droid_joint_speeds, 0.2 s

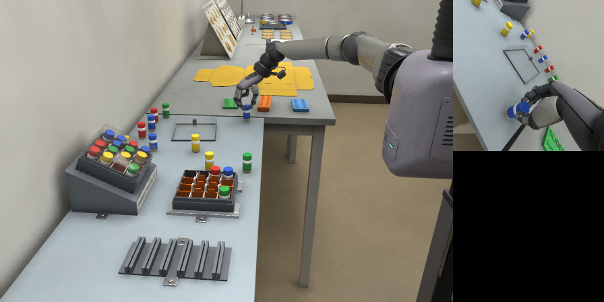R joints 98 87 68 55 -50 -57 -61, 424 -586 58, 0 -1 -100, 97 26 0, 16, tips 13 25 104, 20 55 105, 5 54 105, -8 34 52. Torso joints 720. Base. Camera 367 752 533, 9 -90 -43, -100 -9 0

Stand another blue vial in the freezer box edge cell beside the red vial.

[0.28, 0.28, 0.17, 0.80, -0.64, -0.05, 0.59, 0.98, 0.000, 0.000, 0.000, 0.000, 0.000, 0.000, 0.000, 0.000, 0.000, 0.000, 0.000, 0.000, 0.000, 0.000, 0.000, 0.00]
